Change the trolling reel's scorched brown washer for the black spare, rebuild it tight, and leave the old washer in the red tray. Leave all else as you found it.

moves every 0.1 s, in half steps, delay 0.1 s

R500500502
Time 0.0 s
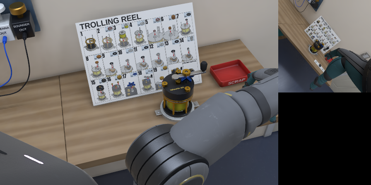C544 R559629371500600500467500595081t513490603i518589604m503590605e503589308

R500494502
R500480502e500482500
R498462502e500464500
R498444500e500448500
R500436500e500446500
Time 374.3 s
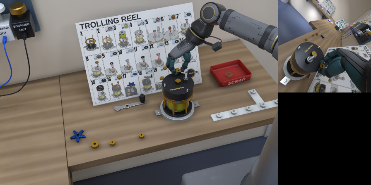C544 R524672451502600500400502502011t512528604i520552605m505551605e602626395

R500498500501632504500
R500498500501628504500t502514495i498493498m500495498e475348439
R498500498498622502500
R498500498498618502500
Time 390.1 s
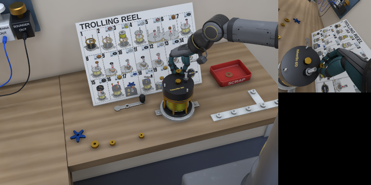C544 R524673451501600500424501564010t512528604i520552605m504549604e599601385

R498500500500610502500e372388453
R498498502500612502500
R501496504502620502500
R501496504502628500500e411494513
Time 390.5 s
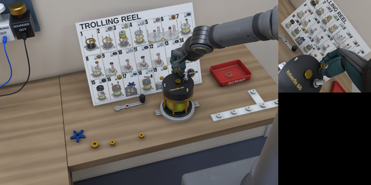C544 R524673450500600499477501597010t511529604i520551605m504551604e579586379

R501496504502632500500
R501498504502634500500
R501498504502636498500
R500498502500636498500t504515495i499494498e424568560
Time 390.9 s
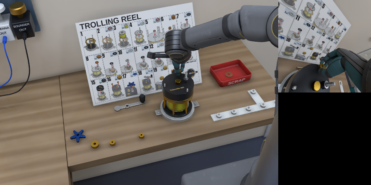C544 R524673451498600500551501586011t510527604i520551605m505550604e566590385

R502498502498636498500
R502500502498636498500
R502500502498636498500
R502500500497606496500
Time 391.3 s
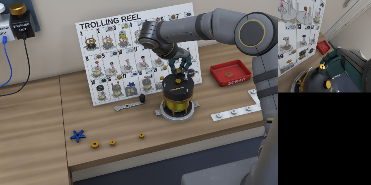C544 R524672451499600500594501534011t510527604i520550604m505550604e557599392

R502500500498562498500t506514496i499496499m500495499
R502498500498494498500t503506498i500498499m500498499e504500501
R502498500498430500500t500499500i500500499m500500499e536454482
R502498502500384500500i500501500m500501500
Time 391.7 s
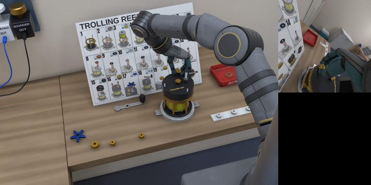C544 R523672451500600500600500496011t510527604i520551605m504551605e552606395

R502498500500364500500t500498500i500502500m500502500e572414453
R502500498500358500500t500499500i500503501m500502500
R501500496498358498500t500498500i500503501m500503500
R501500496498356498500t499499499i500502500e578438442
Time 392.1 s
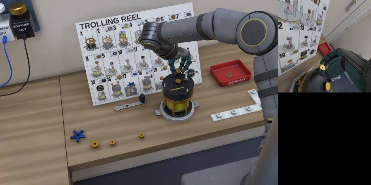C544 R524672451499600501575500567017t510523605i520552605m504553605e564592386

R499500496498356500500t499499499
R500500498498356500500e585472459
R500502498498358502500t501500500i500501500m500501500
R500502498500362502500t502500500i500502500m501501500e623540510
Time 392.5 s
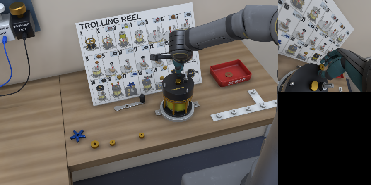C544 R524673451501600499501501600020t510522604i520554605m504555605e578586379

R500500502500368502500t503500501i500502501
R503494506503372504500
R503494508501372504500
R503494506501370506500m500501500e582682562
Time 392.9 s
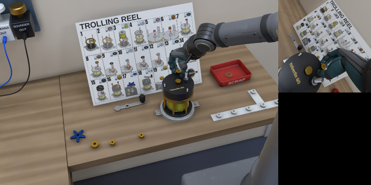C544 R523673450502600499438502578021t512522604i520556605m505556605e595596383

R503496504499366504500
R502500502499362504500
R500502500498358502500
R498502498498356502500t500505500i500495500m500497500e387562566
